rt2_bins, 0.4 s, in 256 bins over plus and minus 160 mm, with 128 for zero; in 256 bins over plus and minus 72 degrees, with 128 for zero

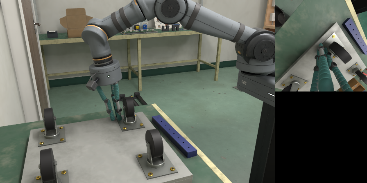R 612 -118 826, -16 0 -99, -99 -1 16, 14. Base. Camera 754 652 1215, -26 -90 -36, -96 29 -2

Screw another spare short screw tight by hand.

0 126 123 128 128 128 58 255 128 128 128
